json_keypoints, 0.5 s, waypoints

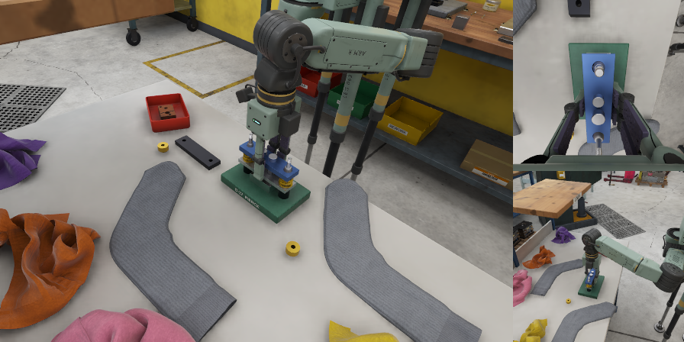R 606 308 66, 0 0 -100, -99 -10 0, 34. Base. Camera 959 652 480, -52 -55 -66, -77 64 7
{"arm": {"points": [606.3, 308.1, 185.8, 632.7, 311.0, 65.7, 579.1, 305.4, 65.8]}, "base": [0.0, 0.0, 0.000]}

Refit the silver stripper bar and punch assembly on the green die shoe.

{"arm": {"points": [606.2, 307.3, 183.0, 639.0, 310.9, 63.0, 573.3, 304.0, 63.1]}, "base": [0.1, 0.0, 0.000]}
